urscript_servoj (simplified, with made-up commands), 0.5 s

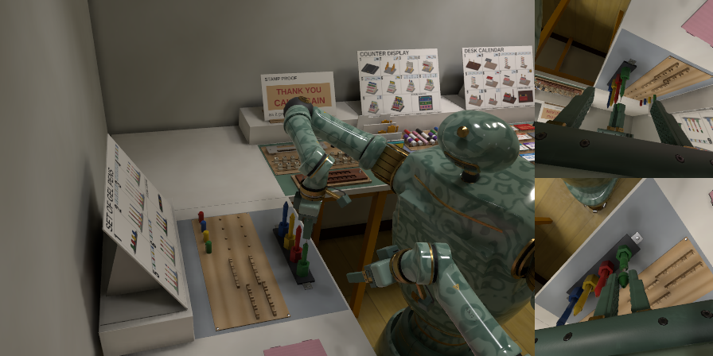R joints 135 58 -108 132 -105 104 -97, 394 -229 155, 0 0 -100, 70 72 0, 15. L joints 92 37 -64 131 116 -77 22, 385 -7 197, -2 -71 -71, 100 -2 0, 80. Torso joints 213. Base. Camera 990 510 901, -45 -72 -53, -87 50 5
right: servoj([2.3582, 1.0141, -1.8873, 2.3086, -1.8316, 1.8075, -1.6961])
right: rq_move(220)
left: servoj([1.6047, 0.6542, -1.1221, 2.2783, 2.0234, -1.3397, 0.3882])
left: rq_move(70)
set_torso([0.213])
set_base([0.000, 0.000, 0.0000])

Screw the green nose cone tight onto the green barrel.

right: servoj([2.3031, 1.0161, -1.9162, 2.3217, -1.8687, 1.7495, -1.7710])
right: rq_move(229)
left: servoj([1.6043, 0.6551, -1.1218, 2.2785, 2.0236, -1.3395, 0.3873])
set_base([0.000, 0.000, 0.0001])
